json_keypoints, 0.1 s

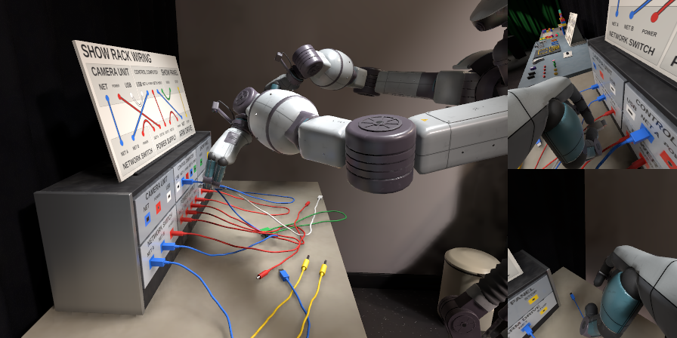R 778 -348 1133, 45 17 -88, 35 -94 0, 21, tips 24 29 134, 25 87 135, 9 54 93. L 891 90 986, 36 -5 -93, -6 -100 3, 3, tips 25 -40 134, 27 -71 136, 9 -56 78. Base. Camera 697 960 1275, 8 -96 -26, -100 -8 -1
{"right": {"points": [723.4, -368.0, 1238.1, 770.6, -328.8, 1132.9, 785.1, -367.5, 1133.1], "thumb": [24.2, 28.9, 133.6], "index": [25.1, 87.1, 135.2], "middle": [8.7, 54.1, 92.9]}, "left": {"points": [848.4, 95.3, 1097.9, 890.8, 78.3, 986.4, 892.1, 100.9, 985.7], "thumb": [25.0, -40.3, 134.0], "index": [26.9, -70.6, 136.2], "middle": [8.6, -56.1, 78.4]}, "base": [0.0, 0.0, 0.000]}

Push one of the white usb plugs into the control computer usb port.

{"right": {"points": [723.4, -368.7, 1238.1, 770.6, -329.2, 1133.0, 785.2, -368.1, 1133.1], "thumb": [24.2, 28.7, 133.6], "index": [25.1, 87.7, 135.1], "middle": [8.7, 54.1, 93.0]}, "left": {"points": [873.0, 92.6, 1086.9, 916.5, 81.7, 975.2, 916.1, 101.7, 974.9], "thumb": [28.5, -61.8, 121.8], "index": [31.5, -51.5, 123.3], "middle": [8.6, -56.1, 78.5]}, "base": [0.1, 0.0, 0.000]}
